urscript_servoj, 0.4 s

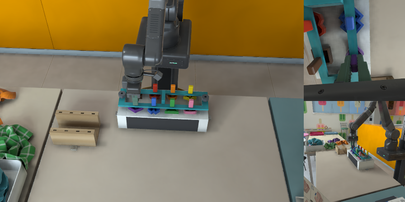R joints 0 37 98 0 45 87, 502 -66 129, 0 0 -100, 100 5 0, 11. Torso joints 488. Base. Camera 1396 104 1125, -67 -8 -74, -11 99 0
servoj([0.0020, 0.6460, 1.7033, 0.0035, 0.7888, 1.5152])
rq_move(229)
set_torso([0.488])
set_base([0.000, 0.000, 0.0000])

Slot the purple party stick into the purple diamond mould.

servoj([0.0016, 0.6523, 1.7051, 0.0023, 0.7811, 1.5163])
rq_move(202)
